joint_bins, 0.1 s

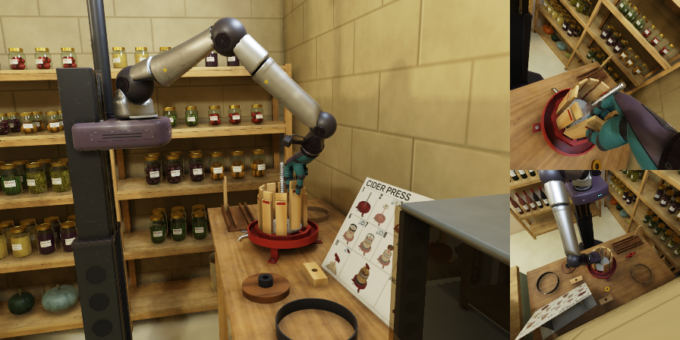R joints 35 72 19 66 9 70 -137, 532 -134 220, -1 0 -100, -31 95 0, 11, tips 15 32 124, 24 58 125, 7 59 125, -10 41 62, -22 39 57. Torso joints 963. Base. Camera 199 -1204 515, 19 96 -20, 98 -20 -3

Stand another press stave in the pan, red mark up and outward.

128 128 128 127 128 128 128 0 128 128 128 128 128 128 128 128 128 128 128 128 128 128 128 128 128 128 128
